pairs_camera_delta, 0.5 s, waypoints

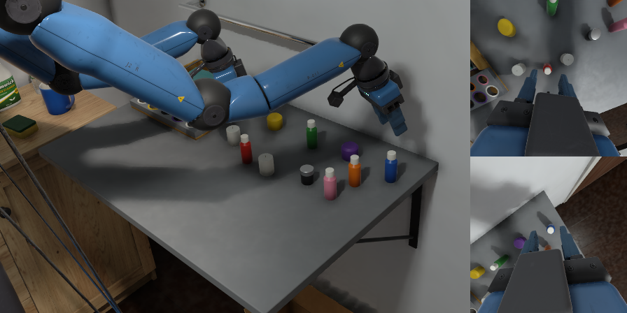R 340 -73 1250, 46 65 61, 35 50 -79, 45. L 14 -116 1379, 37 75 56, 12 56 -82, 45. Base. Camera 846, -12 -82 -57

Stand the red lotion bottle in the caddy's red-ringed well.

R: position x=+7 y=+49 z=+33 rotation rx=+0.1 ry=+0.4 rz=+0.3 | L: position x=+8 y=+58 z=+40 | base forward=+0 left=+0 turn_left=+0.0
